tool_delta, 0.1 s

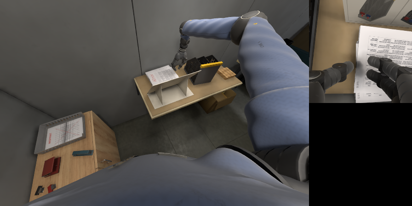R 229 681 880, -7 100 -4, -91 -8 -40, 26, tips 0 -25 177, 15 24 178, -15 24 178. Base. Head -5 56. Camera 1729, 0 83 55, 100 0 0

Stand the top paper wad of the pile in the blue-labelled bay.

R497493503501499504499t500500500i500500500m500500500 B500500500
